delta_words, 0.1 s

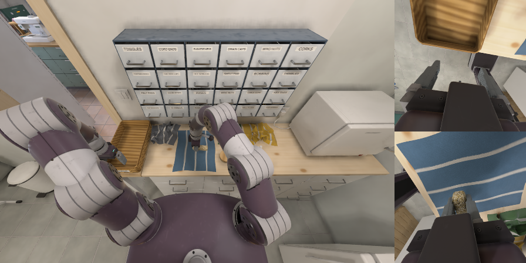R -4 734 451, 1 100 -1, 8 1 100, 29. L -431 634 304, 0 100 0, 100 0 0, 94. Base. Head 0 52. Camera 829, 0 78 62, 100 0 0

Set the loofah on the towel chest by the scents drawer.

R left 36 down 22 away 1 ccw 3 close 3 L right 0 B500500500 E501500
